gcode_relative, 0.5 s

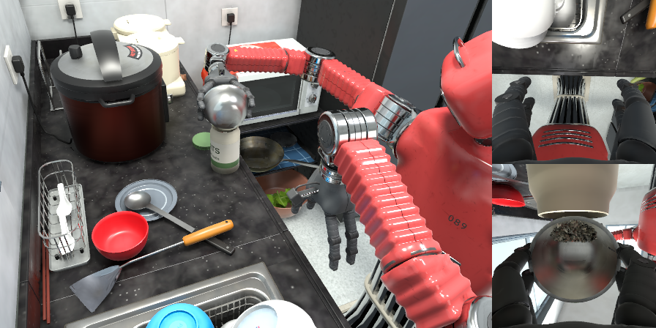R 447 -437 207, 22 96 -17, -98 22 0, 110, tips 18 -66 147, 18 60 146, -18 66 147, -18 -62 147. L 399 -23 157, 0 0 -100, 0 -100 0, 126, tips 18 74 147, 18 -74 147, -18 -74 147, -18 74 147. Camera 750 371 721, -32 -71 -63, -92 38 5

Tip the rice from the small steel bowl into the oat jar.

T1 G91 G1 X-0.8 Y-3.6 Z0.9 A3.6 B-0.8 C0.0 S95.5
T1 M100 (middle) 0.0 1.2 -0.1
